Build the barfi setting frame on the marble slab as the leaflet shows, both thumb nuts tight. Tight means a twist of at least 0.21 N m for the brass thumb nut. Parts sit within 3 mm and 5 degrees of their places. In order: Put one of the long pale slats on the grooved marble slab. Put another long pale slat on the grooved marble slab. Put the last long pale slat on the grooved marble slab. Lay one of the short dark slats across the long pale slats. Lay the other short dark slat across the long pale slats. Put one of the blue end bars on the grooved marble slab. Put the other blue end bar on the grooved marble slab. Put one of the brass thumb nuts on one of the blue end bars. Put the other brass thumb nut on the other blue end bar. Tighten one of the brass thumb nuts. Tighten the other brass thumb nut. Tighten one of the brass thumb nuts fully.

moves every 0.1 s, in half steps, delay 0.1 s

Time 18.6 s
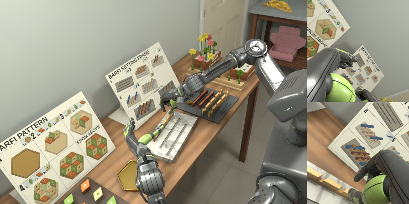C536 R505704522482598512415479549007t515531624i515562625m506544570r490541562l478540556e603643534 L483656440540489591591490459096t515512623i521394624m504394625r487393622l472396602e509724352

R556494552519504532500m500500502r500500502l500500502e584532531
R560494553516504527500m500500502r500500502e584528520
R561494549515502521500m500500502
R552496539510502512500m500500502r500500502l500500502
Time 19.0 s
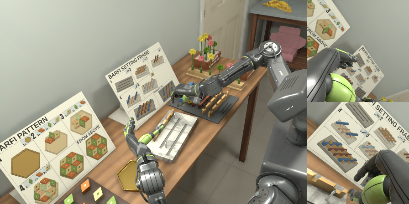C536 R517703534464590524423456546007t515531624i516563625m507543572r490541565l478540558e622650540 L483656441540489591591490459096t515512623i521394624m504394625r487393622l472396602e509724352

R541498531506504503500m500500502r500499501
R536498524504504499500
R539498523504504499500l501499501
R548496527505504497500
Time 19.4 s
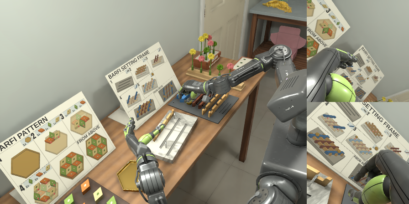C536 R526703541463588528425453547007t515531624i516563625m507543574r490540566l478540559e633655541 L482656441540489591591490459096t515512623i521394624m504394625r487393622l472396602e509724352

R558496530505504495500
R553498525
R544500516503502496500
R542498513501504496500
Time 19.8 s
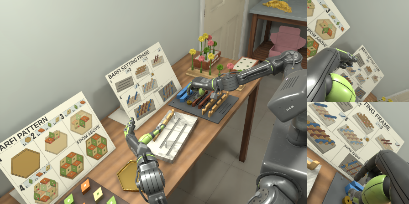C536 R537703546466589532425454547007t515531624i516563625m507543574r490540566l479539560e645663540 L483656441540489591591490459096t515512623i521394624m504394625r487393622l472396602e509724352

R548500514499504494500
R562500519492504486500
R572500520483504481500
R572500516477504478500
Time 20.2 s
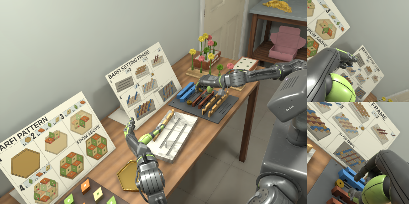C536 R550703550475593527423464552007t515531624i516563625m507543574r490540566l479539560e656676537 L483656441540489591591490459096t515512623i521394624m504394625r487393622l472396602e509724352

R567502513474504475500
R563502511472504475500
R561504510474502475500
R553518509477502478500
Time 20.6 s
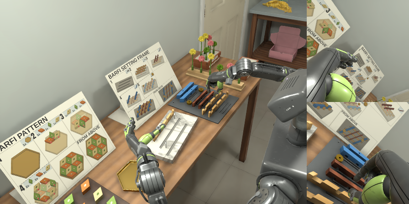C536 R564704552492599508419489558007t515531624i516563625m507543574r490540566l479539560e660684535 L483656441540489591591490459096t515512623i521394624m504394625r487393622l472396602e509724352

R541534509483502483500
R522540504490502490500e514512492
R508536499
R500520498
